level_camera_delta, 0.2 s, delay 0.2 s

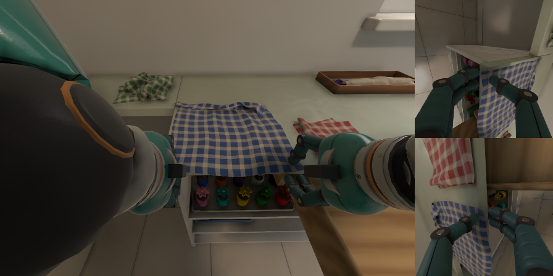R 162 241 165, 0 82 58, 0 58 -82, 17, tips 0 -17 144, 12 16 146, -12 17 146. L -67 241 163, 0 83 56, 1 -56 83, 17, tips 0 18 144, 12 -16 146, -12 -16 145. Base. Head 0 44. Camera 1045, 0 69 72, 100 0 0

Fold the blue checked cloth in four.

R500498502501500500488t500505499i500496499m500496499 L500499503500500500496t500498502i500502501m500503501 B500500500
